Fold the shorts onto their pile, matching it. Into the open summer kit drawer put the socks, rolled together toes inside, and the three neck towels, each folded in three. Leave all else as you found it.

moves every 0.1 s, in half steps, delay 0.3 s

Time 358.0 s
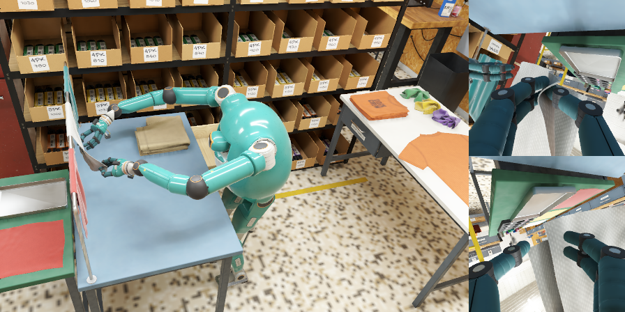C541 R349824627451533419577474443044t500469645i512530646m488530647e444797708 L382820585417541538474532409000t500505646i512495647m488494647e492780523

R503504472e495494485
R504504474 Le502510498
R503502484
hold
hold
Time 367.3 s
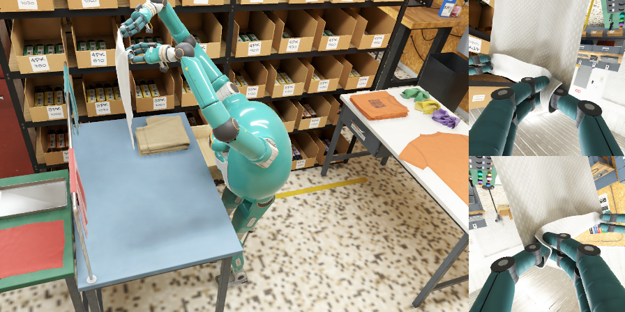C541 R408678638452527416581477446000t500495646i512503646m488503648e464724718 L423678593412527538467523408000t500503645i512495647m488495647e514715535

R512486499 L512486497
hold
R498500502
hold
hold
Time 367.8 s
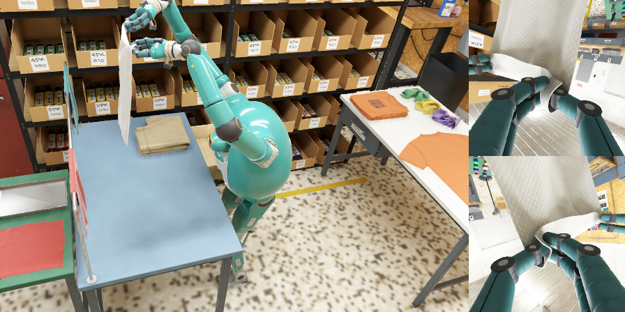C541 R412673638451523416582480446000t500496646i512503646m488503648e465723718 L427673592411524538466520408000t500503645i512495647m488495647e516714534

hold
hold
hold
hold
R500500500 L500500500
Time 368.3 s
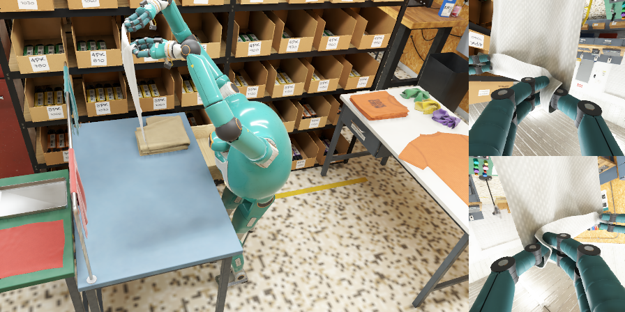C541 R412673638451523416582480446000t500496646i512503646m488503648e465723718 L426673592411524538466520408000t500503645i512495647m488495647e516713534

hold
hold
hold
hold
hold
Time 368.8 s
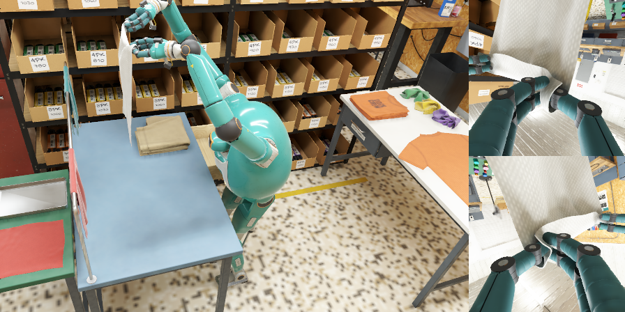C541 R411673638451523416582480446000t500496646i512503646m488503648e465723718 L426673592411524538466520408000t500503645i512495647m488495647e516713534

hold
hold
hold
hold
hold
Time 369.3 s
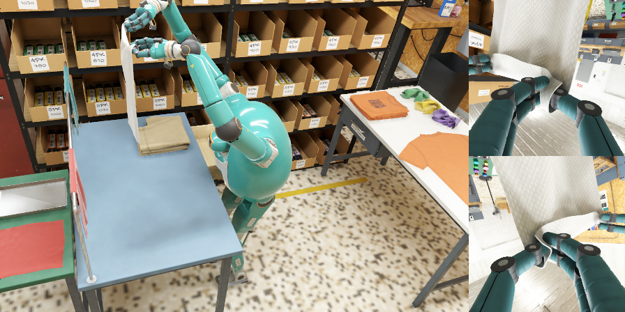C541 R411673638451523416582480446000t500496646i512503646m488503648e465723718 L426673592411524538466520408000t500503645i512495647m488495647e516713534

hold
hold
hold
hold
hold
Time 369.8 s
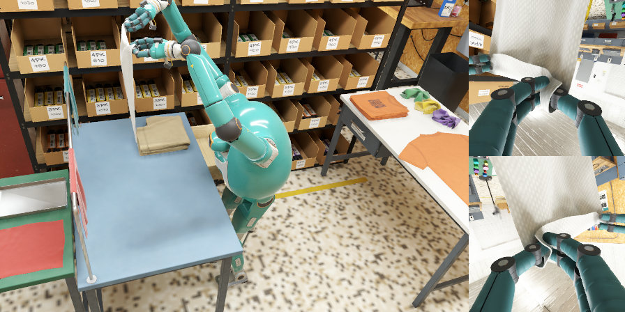C541 R411673638451523416582480446000t500496646i512503646m488503648e465723718 L426673592411524538466520408000t500503645i512495647m488495647e516713534

hold
hold
hold
hold
hold
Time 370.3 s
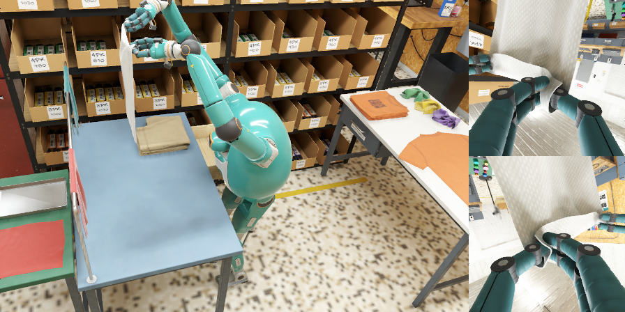C541 R411673638451523416582480446000t500496646i512503646m488503648e465723718 L426673592411524538466520408000t500503645i512495647m488495647e516713534

hold
hold
hold
hold
hold
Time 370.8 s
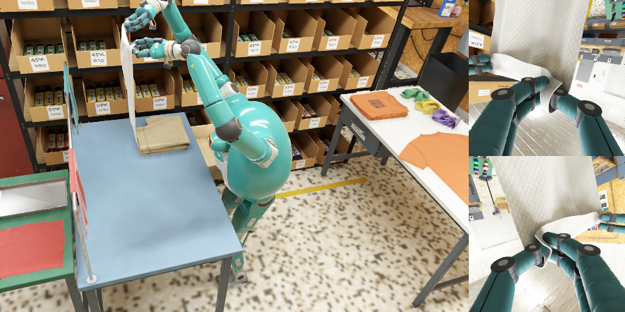C541 R411673638451523416582480446000t500496646i512503646m488503648e465723718 L426673592411524538466520408000t500503645i512495647m488495647e516713534

hold
hold
hold
hold
hold
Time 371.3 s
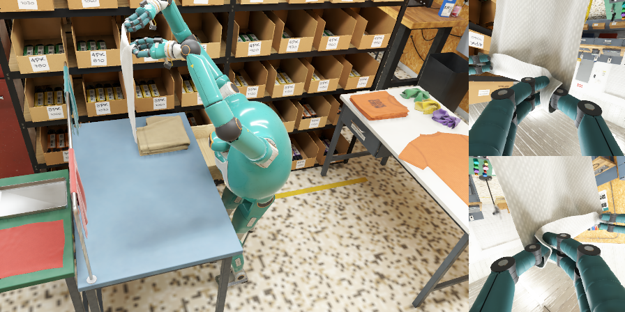C541 R411673638451523416582480446000t500496646i512503646m488503648e465723718 L426673592411524538466520408000t500503645i512495647m488495647e516713534

R481526488500500498500 L483526488500500498500e499508488
R464550477503500494500 L464550477500500496500
R454562472503500492500 L453564469503500494500
R454562472503500494500 L455562470503500494500
R458560474503500494500e484518497 L458558472501500494500
R460558474501500494500e486516495 L460558474501500494500e487526487
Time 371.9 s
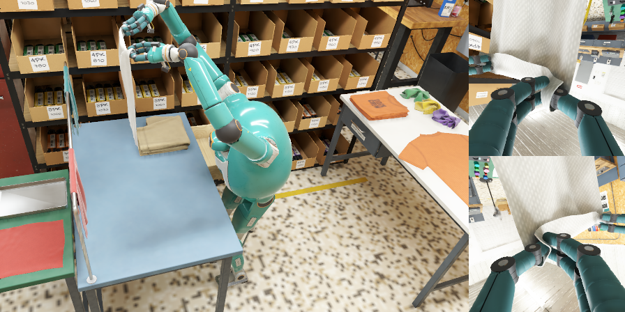C541 R407680635451525416581479446000t500496646i512503646m488503648e462726718 L422680589411526538466521408000t500503645i512495647m488495647e514718530

R458560474501500494500e482518494 L458560472503500494500
R458558472503500494500 L458558472503500494500
R454564472503500492500 L455566470501500492500
R456560474503500494500 L456560472503500494500
R458558474503500494500 L458558474503500494500
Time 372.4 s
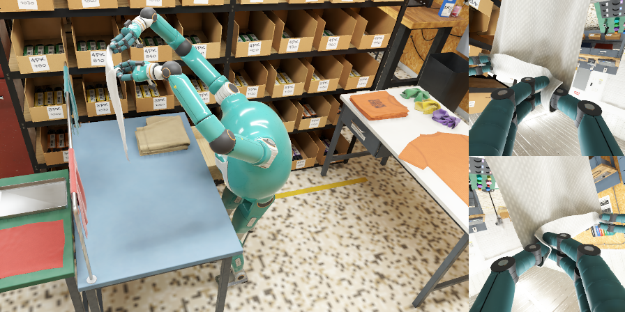C541 R395696627453529417580475446000t500496646i512503646m488503648e457731716 L410696582413529539468525409000t500503645i512495647m488495647e510726526

R458558474501500494500 L458560472501500494500
R456560474501500494500 L458560472501500494500
R456562472503500494500e482516476 L458560472503500494500e484528497
R460562472503500494500 L461560470503500494500e486526497
R466560473501500494500 L465562471
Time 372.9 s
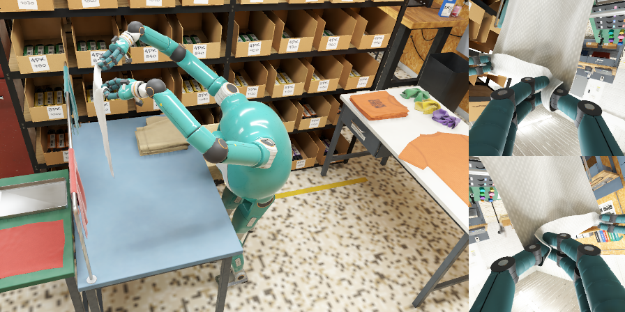C541 R383713620455534417579471446000t500496646i512503646m488503648e451738711 L398713574415534540469528409000t500503645i512495647m488495647e504735524

R467566471501502494500 L467568471501500494500
R467564471502502496500 L467564469503500494500
R467564471502500496500 L467564469503500494500
R469564471501500494500 L469566471
R474566473501500494500 L474566473501498494500
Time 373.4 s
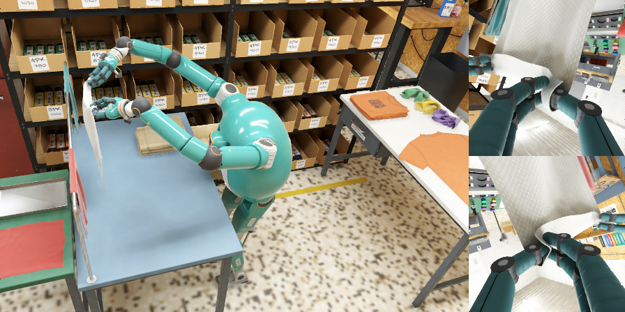C541 R374729613457537418577468445000t500496646i512503646m488503648e447742706 L389728567417537540470531410000t500503645i512495647m488495647e501741523

R482568480503500492500e490520483 L482568478503498492500
R499570490505500490500 L499570490503500490500
R512566499503500488500 L514568497503500488500e512520477
R512544503 L514544499503500490500e510510483
R506516503 L506514501e503502494
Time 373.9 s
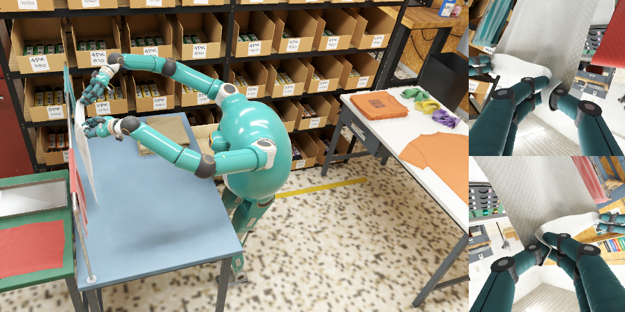C541 R366748605459542419575465444000t500496646i512503646m488503648e443750700 L381748559419542541473535410000t500503645i512495647m488495647e497753522

hold
L500500500
hold
hold
R519518508503500494500 L518518506502500496500
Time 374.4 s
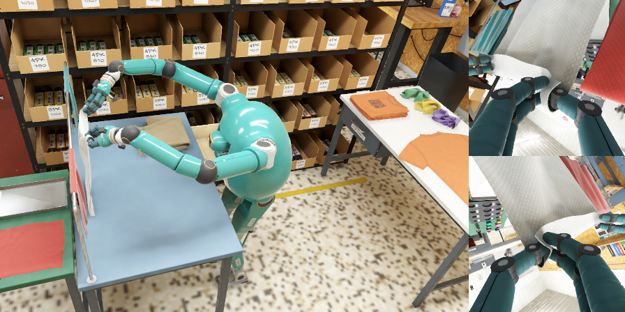C541 R368756605461544419574462444000t500496646i512503646m488503648e442752702 L383756560421545542474537411000t500503645i512495647m488495647e498754519

R539538514503500490500 L537538512503500492500
R545546516503500488500 L547548514505500488500
R545546516503500488500 L547546514505500488500
R545546516503500488500e513498535 L545546514505500488500
R545546514503498488500 L545548514505502488500
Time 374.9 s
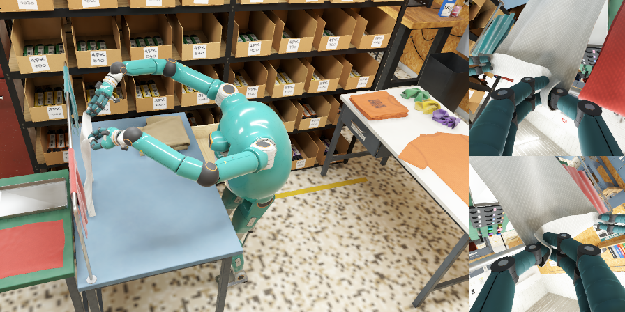C541 R374762607463547420572460443000t500496646i512503646m488503648e444754708 L388761561423548542476540411000t500503645i512495647m488495647e503756514

R547544514503498488500 L547546514505502488500e528504477
R547548516503500488500 L547546512503502488500e528502479
R545546516503500488500 L545546514503502488500e526504480
R545546514503498488500 L545548514505500488500
R545546514505498486500 L545548514505500488500
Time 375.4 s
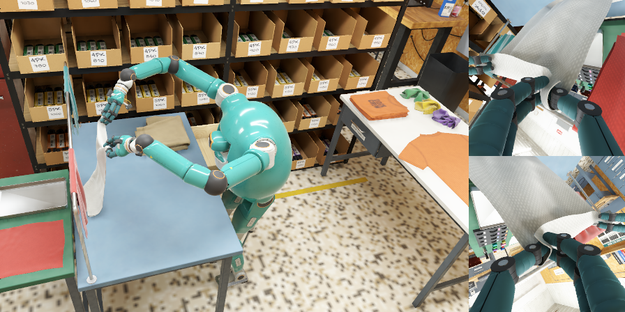C541 R386774611469553421568454442000t500496646i512503646m488503648e448754718 L401774565428553545480546413000t500503645i512495647m488495647e510757508

R545544516503500488500 L545544514505502488500
R545546516503500488500 L545544514505502488500
R545546514503498488500 L545546514505500488500
R545544514503498488500 L545546514503500488500
R545546514503500488500e512498517 L545548514503502488500
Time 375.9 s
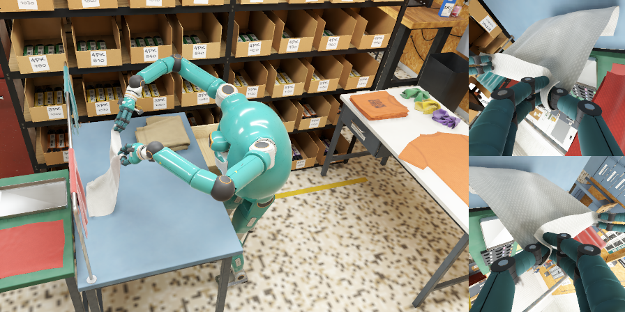C541 R397785614474558423563449441000t500496646i512503646m488503648e451756724 L412785569434558547484551415000t500503645i512495647m488495647e515759504

R545546514503500488500 L545548512505502488500
R547544514503498488500 L545546514505500488500e519504490
R545544516503498488500 L545544514505500490500e519502492
R545546516503500488500 L545544514505502490500
R545548514503500486500 L545548514505502488500
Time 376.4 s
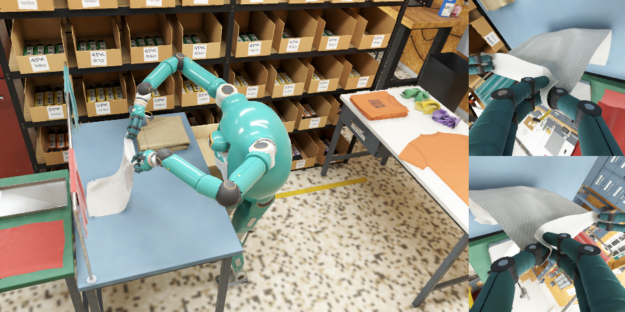C541 R411799619482563424557444440000t500496646i512503646m488503648e455757730 L426799573441563550489556418000t500503645i512495646m488495647e522762500

R545546514503498486500 L545548514505500488500
R545544514503498488500 L547546514505500488500
R547546514503500488500 L547546514505502488500
R547546514501500488500 L545546512505502488500
R545546516501500488500 L545546512505500488500
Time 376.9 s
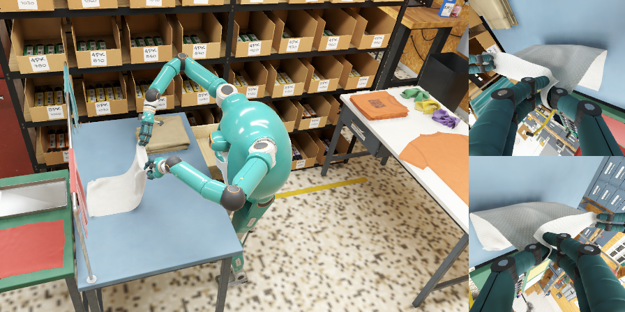C541 R423812623490566426551440439000t500496646i512503646m488503648e457759734 L438812577447566553495560420000t500503645i512495646m488495647e526766497

R545544516501498488500 L547546514505500488500
R545546514503498486500 L547544514507502489500
R545546514503500486500 L545546514507502489500e509512495
R545544514501500488500e504508504 L545548514505500488500
R547546514501498488500 L545546514505500490500
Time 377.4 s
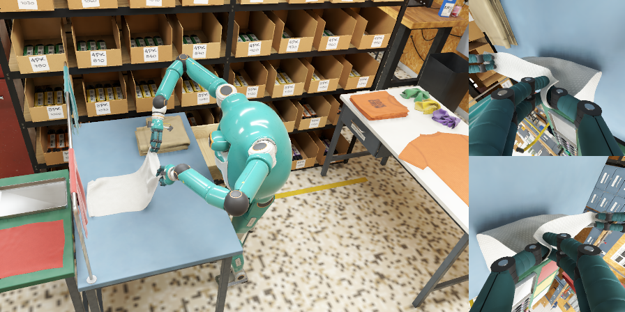C541 R435824627498568427545435438000t500496645i512503646m488503648e459763737 L450824581454568557500564423000t500503645i512495646m488495647e530770495

R545544514501498488500 L545544514505500490500
R547546514503500488500 L547548514507502489500
R545546514503500488500 L547546514507502489500
R545544514501500488500 L545544512505500488500
R545546514501500486500 L547546514505500488500
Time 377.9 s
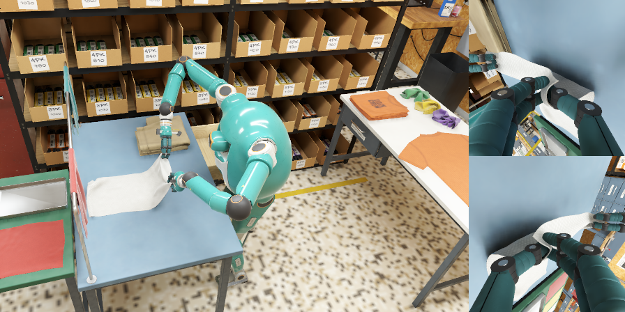C541 R448837631506569428538432437000t500496645i512502646m488503648e460766739 L463837585461569561506568427000t500502645i512495646m488495647e532775494

R545546514501498486500 L547546514505502488500
R547546514503498488500 L545546514505502488500
R547544516501500488500e498516500 L547544514507502491500
R547542516499500488500 L549544517509500491500
R547540516499500488500 L549542515509500491500
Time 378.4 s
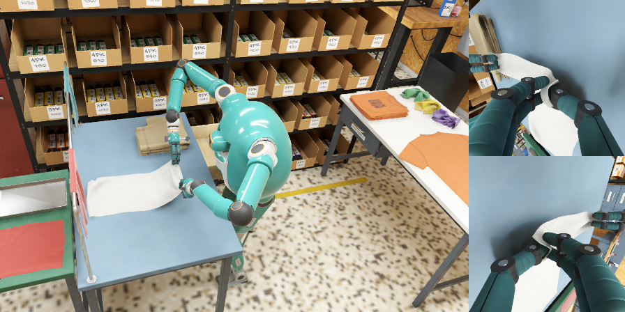C541 R460850634515569429530429437000t500496645i512502646m488503648e460772740 L475849588469569565513571431000t500502645i512495646m488495647e534782494

R545538514499500490500 L547538514507500493500
R529524509 L529524509
L510510503
hold
L500500500
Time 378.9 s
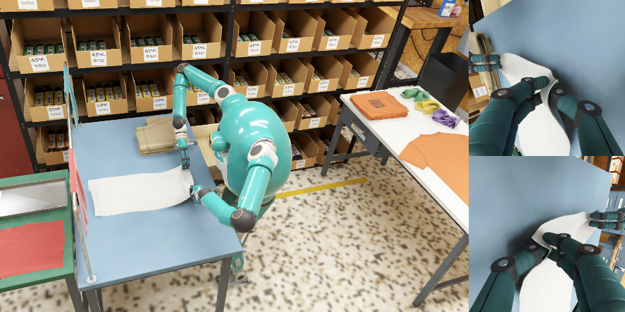C541 R473861638521567429523426437000t500496645i512502646m488503648e461777740 L488861593475567570518574436000t500502645i512495646m488495647e538791494

hold
E500502
E504518
E511548
E519582
E526608
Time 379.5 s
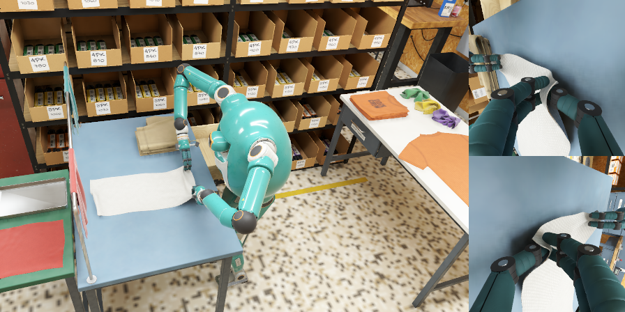C541 R473861639521567429523426437000t500496645i512502646m488503648e461777740 L488861593475567570518574435000t500502645i512495646m488495647e539791494

E529620
E527613
E521589
E513554
hold
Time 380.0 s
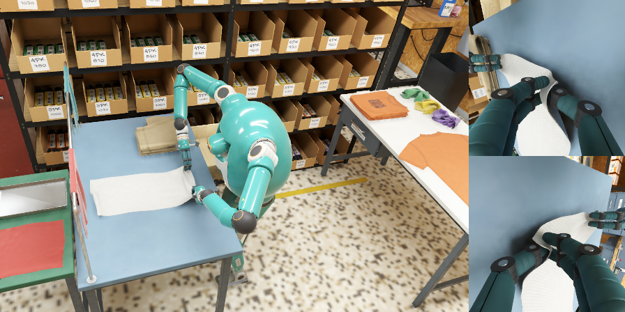C541 R473861639521567429523426437000t500496645i512502646m488503648e461777740 L488861593475567570518574435000t500502645i512495646m488495647e539791494

hold
hold
hold
hold
hold
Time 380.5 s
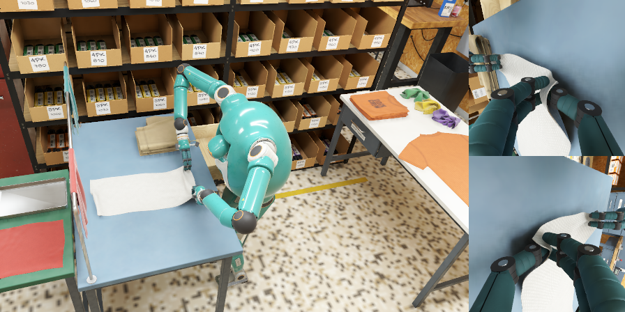C541 R473861639521567429523426437000t500496645i512502646m488503648e461777740 L488861593474567570518574435000t500502645i512495646m488495647e539791494

R501500502t500525484i500482490m500478487 Lt500476485i500519490m500521489
Rt500515490i500491494m500488492 L502500501t500487491i500510494m500512493
R501500502t500496497i500507499m500505497 Lt500506498i500495499m500496498
R501500502t500484500i500516501m500516499 L502498499t500518500i500486500m500486499
R501500502502500501500t500482501i500518502m500518500 L502498499499500498500t500519501i500484501m500484500
R501500502t500484502i500516502m500515501 L502498499t500516502i500486501m500485501
R501500502t500494501i500507501m500507501 Lt500506501i500494501m500494501
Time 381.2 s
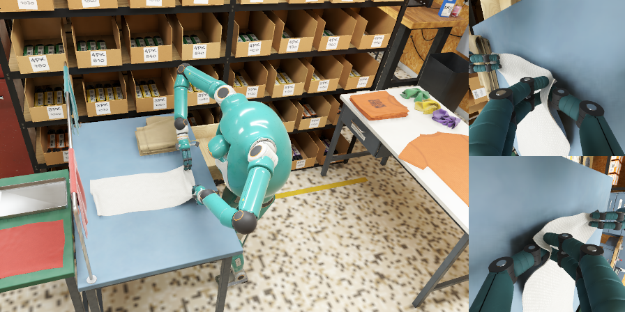C541 R473861639521567429523426437000t500492644i512508645m488507646e461777741 L488861593475567570518574435000t500507644i512491645m488492646e539791494

R501500502i500501500 L502500499i500499500m500499500
Rt500501500m500499500
hold
hold
hold
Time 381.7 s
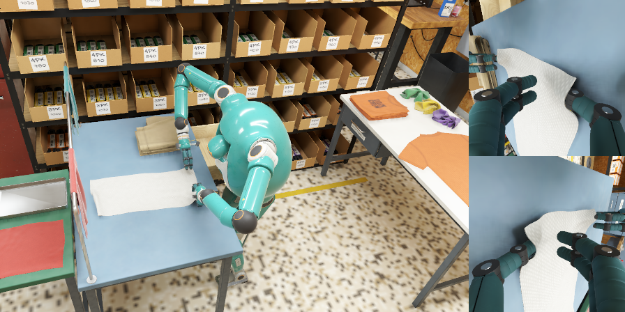C541 R474861640521568430523427436025t500478646i512520647m488520647e461777741 L489861592475568569519574435025t500522646i512480647m488480647e539790493

R495498519504500501500 L507498481496500499500
R489496539508500502500 L514496462492500498500
R486490542510500503500 L514490458491500495500
R484484535514500502500 L508484463488500492500
R479474525520500503500 L496474468482500491500
R477466516526502505500 L489466472476500489500e483454502
R475470508526508503500 L483468479477492487500
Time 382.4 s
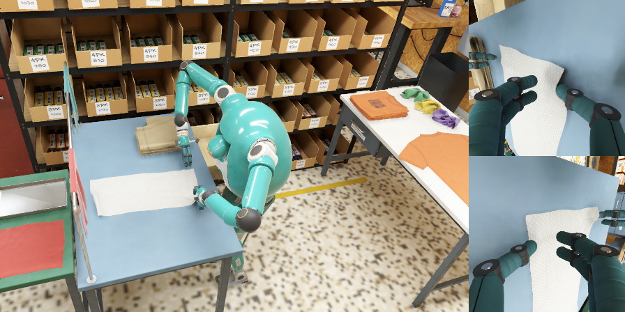C541 R471859647520572434524431432025t500478646i512520647m488520647e466771745 L492859585477572565521569431025t500522646i512480647m488480647e543782492

R475476499524514503500 L479476486478484488500
R477484494523522500500 L477484494483478487500
R478488490521528500500e477492477 L474488495483474487500
R479492486521530500500e471496471 L472490496485470488500
R477490485521530500500e469498469 L472490496484468489500
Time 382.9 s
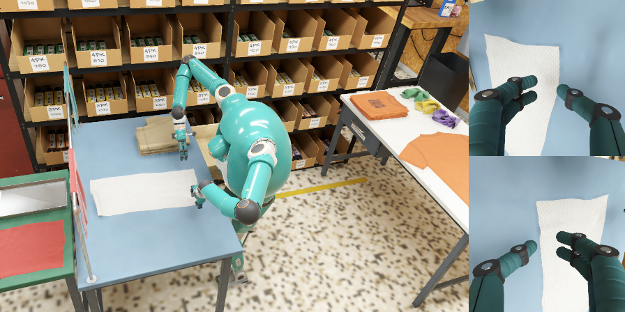C541 R465852650513585450520448417025t500478646i512520647m488520647e465765743 L488852579481586548533552421025t500522646i512480647m488480647e537775493

R475490487519530499500e471500469 L474490497484470489500
R477490487519532499500e470500465 L474490497485470488500
R477490485519530499500e467500460 L473490499485470488500
R477492485519530499500e467498456 L471490498485470488500
R477492487521530500500 L474492497485470488500
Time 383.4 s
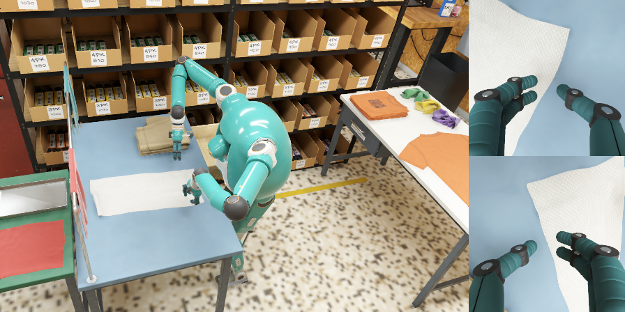C541 R458850647502593464494465407025t500478646i512520647m488520647e457764735 L481850577480593530559536428025t500522646i512480647m488480647e525774497

R477490487521530500500 L472490496484470489500
R479492486517530498500 L473490499486470490500
R480494484515532500500 L475492501488470490500
R484494483511532499500 L477496502493468494500
R488496482504534499500 L480498505499464498500
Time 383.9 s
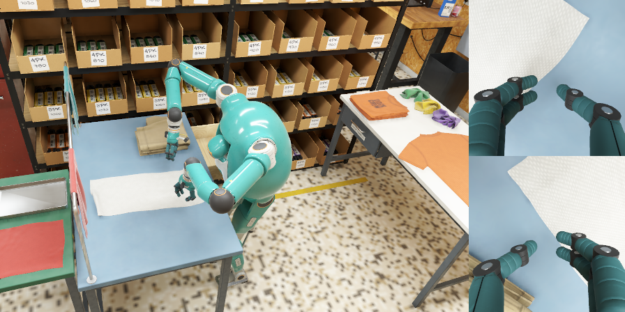C541 R452847644496598481470480407025t500478646i512520647m488520647e450763725 L474847576485598513579520442025t500522646i512480647m488480647e514773503

R488498482500536500500 L481498507501464498500
R488498482500536500500 L481498509499466498500
R488500482502536499500 L481498509498464499500e479496517
R488500482502534499500 L479498509500464500500
R488498482500534500500 L479498507500464500500
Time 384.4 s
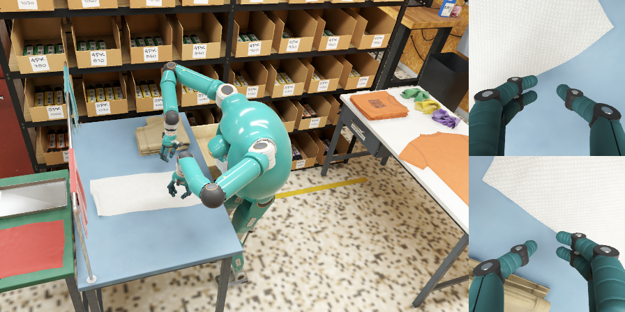C541 R448846640492599490442487420025t500478646i512520647m488520647e445764716 L469846577488599504594513469025t500522646i512480647m488480647e507773508

R490498483500536500500 L481498507501464498500
R490498483502536499500 L481498507501466498500
R489498480502536499500e491496473 L481498509500466500500
R488498482500536500500e493496473 L479498509498464499500
R490498483500532500500 L481498507498466499500
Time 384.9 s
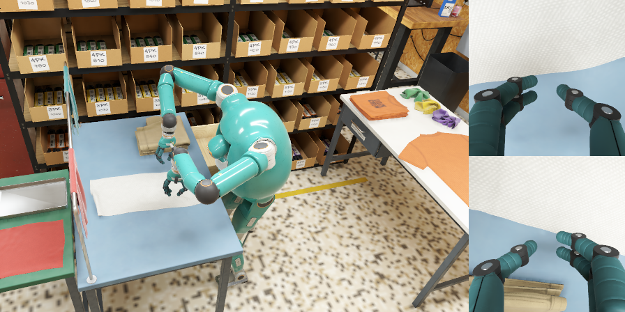C541 R445846635491599493419488443025t500478646i512520647m488520647e442765710 L463846579489599500599511502025t500522646i512480647m488480647e501774513

R494500490501520498500 L488500505500480500500
L496498501
hold
L502500501500500500500
hold
